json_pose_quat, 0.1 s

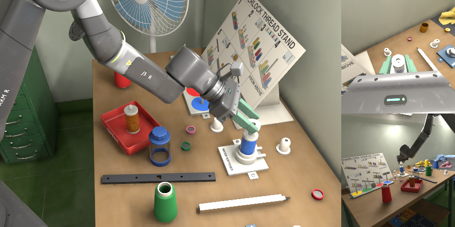R 647 -353 145, 31 -72 -62, -92 -39 0, 36. Base. Camera 75 -550 703, 57 46 -68, 63 -78 -1
{"arm": {"position": [0.647, -0.353, 0.145], "rotation": [0.242, 0.750, -0.497, 0.364], "gripper": 0.036}, "base": [0.000, 0.000, 0.000]}

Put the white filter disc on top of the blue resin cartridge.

{"arm": {"position": [0.648, -0.353, 0.137], "rotation": [0.242, 0.750, -0.496, 0.366], "gripper": 0.032}}
